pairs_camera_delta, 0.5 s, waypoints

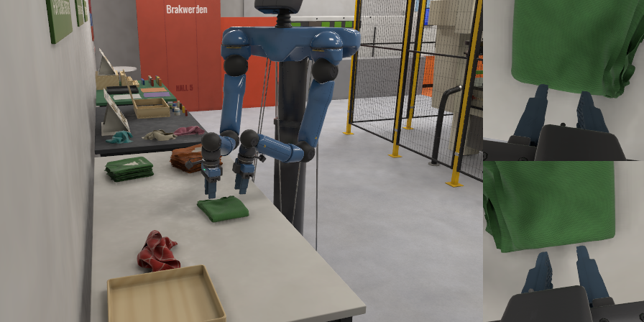R -128 132 1843, -5 93 37, 40 35 -84, 32. L -4 117 1895, -16 92 35, -41 -38 83, 37. Base. Camera 800, 0 -95 -31

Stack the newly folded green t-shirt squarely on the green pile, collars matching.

R: position x=+24 y=+33 z=-51 rotation rx=+5.6 ry=-0.3 rz=+1.2 grip=+7 | L: position x=+22 y=+33 z=-50 rotation rx=+4.1 ry=+0.5 rz=-0.1 grip=+3 | base forward=+0 left=+0 turn_left=+0.0
